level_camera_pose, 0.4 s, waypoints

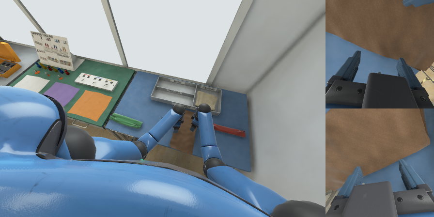R 240 842 361, 0 100 0, 60 0 80, 85. L 93 843 355, 0 100 0, -6 0 -100, 85. Base. Camera 898, 0 86 51, 100 0 0
R560711340500600500560500580085 L523711339500600500494500400085 B500500500

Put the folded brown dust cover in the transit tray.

R559712333500600500529500596085 L527712343500600500471500404085
